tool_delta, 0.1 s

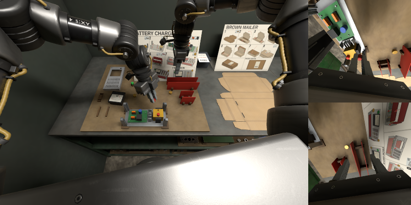R 123 375 502, 0 100 0, 0 0 100, 63. L -3 418 315, 28 94 -20, 57 0 82, 13. Base. Head -11 55. Camera 543, 0 82 57, 100 0 0

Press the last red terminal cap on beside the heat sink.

R500500500 L471486518506500517487 B500500500
